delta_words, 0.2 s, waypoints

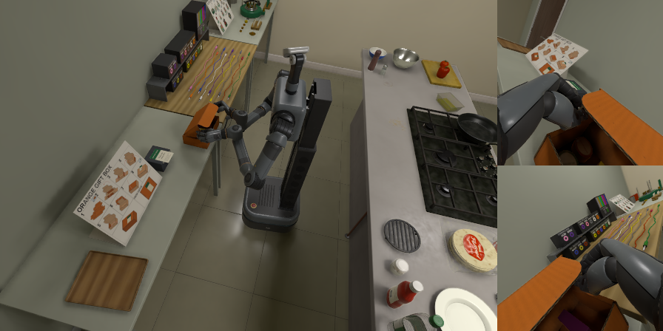R -156 1171 1385, -95 32 -1, -7 -18 98, 0, tips 18 39 123, 24 55 126, 6 52 124, -13 51 119. L -208 1174 1170, -82 33 47, 54 17 82, 0, tips 18 -39 123, 24 -55 126, 6 -52 123, -12 -46 119. Base. Camera 2161, 6 78 62, 100 -7 0

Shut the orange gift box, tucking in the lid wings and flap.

R left 1 down 4 near 2 ccw 1 tipright 1t500508497i499493497m500498499r500500500 L down 1 away 3 cw 1 open 1t500481492i499518493m500501500r500501500 B500500500
